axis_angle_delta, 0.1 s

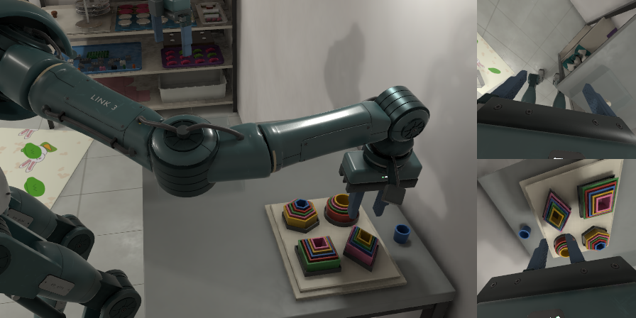R 437 -618 84, 8 15 -99, -84 54 1, 35. L 466 -5 187, 0 0 -100, 0 -100 0, 110. Base. Camera -113 -929 612, 53 62 -58, 76 -65 0

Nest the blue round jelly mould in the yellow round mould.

right position: 1.1 -0.7 0.0; rotation: 0.04 -0.04 -1.00 17.0
left position: 0.0 0.0 0.0
base: 0.0 0.0 0.0
